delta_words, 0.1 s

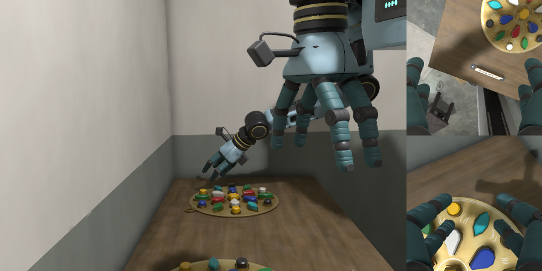R 26 298 1131, -59 72 36, 53 0 85, 50, tips 19 -33 131, 19 33 131, -19 33 131, -19 -33 131. L 138 85 421, 0 100 0, -33 0 94, 112, tips 19 66 131, 19 -66 131, -19 -66 131, -19 66 131. Base. Camera 374, -1 15 99, 100 4 0

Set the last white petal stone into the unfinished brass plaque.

R right 6 up 11 away 66 open 1t500500500i500501500m500501500r500499500 L away 1 tipaway 0 B500500500
